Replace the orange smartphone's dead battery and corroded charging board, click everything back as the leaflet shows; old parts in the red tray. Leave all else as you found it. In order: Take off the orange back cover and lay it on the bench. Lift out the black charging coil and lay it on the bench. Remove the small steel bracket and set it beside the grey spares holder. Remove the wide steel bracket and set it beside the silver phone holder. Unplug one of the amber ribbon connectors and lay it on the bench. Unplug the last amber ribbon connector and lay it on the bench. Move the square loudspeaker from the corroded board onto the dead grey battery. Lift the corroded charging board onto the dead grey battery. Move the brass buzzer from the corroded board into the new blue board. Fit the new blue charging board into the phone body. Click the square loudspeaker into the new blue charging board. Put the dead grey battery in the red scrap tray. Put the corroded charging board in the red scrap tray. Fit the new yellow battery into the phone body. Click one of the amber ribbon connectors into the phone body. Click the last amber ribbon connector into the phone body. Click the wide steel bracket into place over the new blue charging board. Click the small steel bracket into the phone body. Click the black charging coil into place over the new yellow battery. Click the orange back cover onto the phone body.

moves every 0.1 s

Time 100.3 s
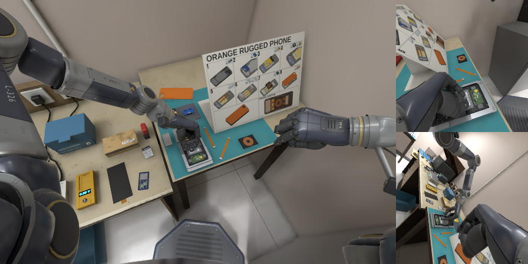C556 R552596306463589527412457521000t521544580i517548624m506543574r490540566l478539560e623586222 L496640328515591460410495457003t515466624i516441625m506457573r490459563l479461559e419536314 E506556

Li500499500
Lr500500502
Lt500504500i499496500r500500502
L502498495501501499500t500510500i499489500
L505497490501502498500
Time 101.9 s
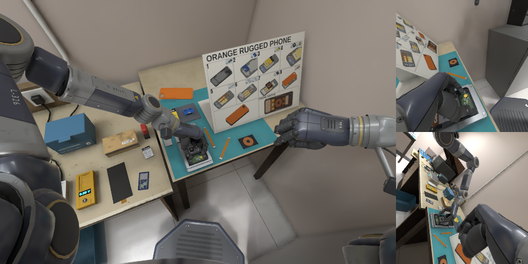C556 R552596306463589527412457521000t521544580i517548624m506543574r490540566l478539560e623586222 L500642320516591461407500463019t515477624i515429625m506457574r490459566l479461560e419540314 E506556

L499507498
L499507499
L499504500
L499503499
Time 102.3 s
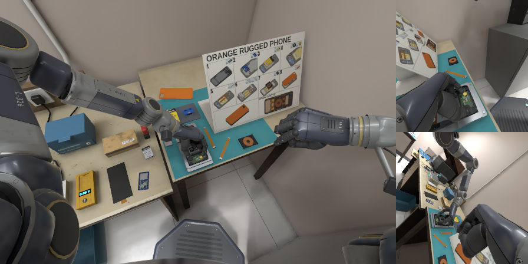C556 R553596306463589527412457521000t521544580i517548624m506543574r490540566l478539560e623586222 L500645320516591461407500463019t515477624i515429625m506457574r490459566l479461560e418542315 E506556

L499502499
L499502499
Lt499501500
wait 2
Lt499495500i500504500
hold
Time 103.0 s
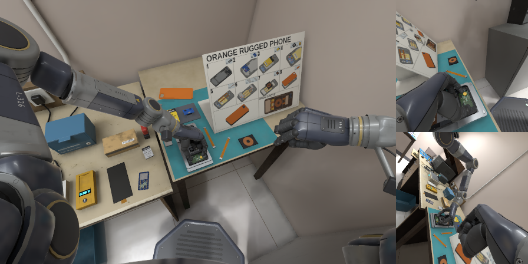C556 R553596306463589527412457521000t521544580i517548624m506543574r490540566l478539560e623586223 L500645320516591461407500463018t516477624i515430625m506457574r490459566l479461560e418542315 E506556

Li500505500
Lt499498500i500505500
Lt499497499i500504499
Lt499494498i501506498m500500497r500500497l500500498
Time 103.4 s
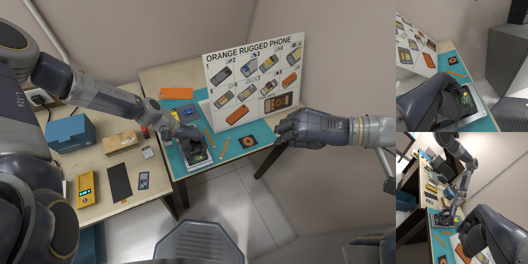C556 R552596306463589527412457521000t521544580i517548624m506543574r490540566l478539560e623586223 L500645320516591461407500463015t516475625i515432626m506457574r490459566l479461560e418543315 E506556

Ll501500497
Lm500500497
Lt499494499m500500497r500500497l501500497
hold
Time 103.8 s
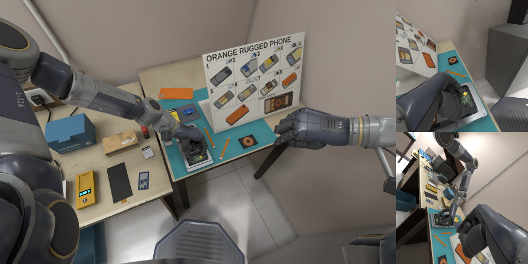C556 R553596306463589527412457521000t521544580i517548624m506543574r490540566l478539560e623586223 L500645320516591461407500463016t516474624i515431625m506457570r491459562l479461556e418543315 E506556

Lm500500497r499500497
Lt500491498i501509498m500500497r499499497l500499498
L499501499t500490498i501510498m500500497
L499500499501500499500m500500497r500499497l500499498
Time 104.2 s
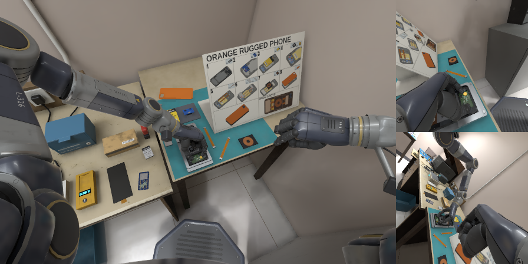C556 R552596306463589527412457521000t521544580i517548624m506543574r490540566l478539560e623586223 L500645320516591461407500463015t517474624i515431625m506456567r490459559l479460554e418542315 E506556

Lm500500497l500499498
Lr500499498
L500501499t499490498m500499498l500499498
hold
Lt499491498m500499499r500499499l500499499
L499501499500500500500t499490498
